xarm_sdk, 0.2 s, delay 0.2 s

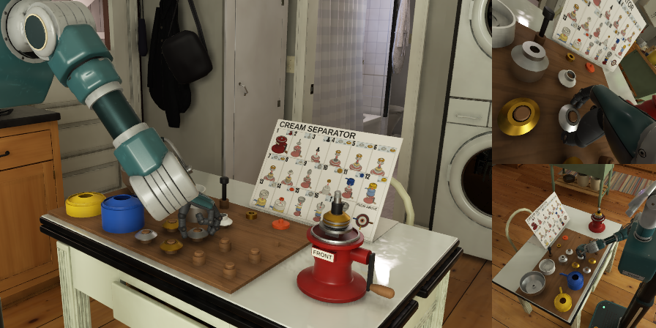R 412 -196 804, -1 -1 -100, 87 -50 0, 57, tips 15 10 125, 23 83 126, 6 83 126, -10 40 66, -21 39 60. Camera -517 -962 1329, 80 53 -27, 56 -83 2
arm.set_servo_cartesian([412.4, -195.6, 803.9, -179.8, 0.7, 60.3])
arm.set_gripper_position(509)
arm.move_thumb(15.0, 10.4, 124.5)
arm.move_index(23.5, 83.0, 125.8)
arm.move_middle(6.2, 82.7, 125.6)
arm.move_ring(-9.7, 40.1, 65.8)
arm.move_little(-21.0, 39.4, 59.7)

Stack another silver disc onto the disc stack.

arm.set_servo_cartesian([411.9, -194.7, 802.5, -179.8, 0.6, 60.4])
arm.set_gripper_position(468)
arm.move_thumb(15.1, 13.2, 125.0)
arm.move_index(23.5, 81.9, 125.6)
arm.move_middle(6.2, 80.1, 125.6)
arm.move_ring(-10.7, 40.1, 65.8)
arm.move_little(-21.1, 38.4, 59.7)
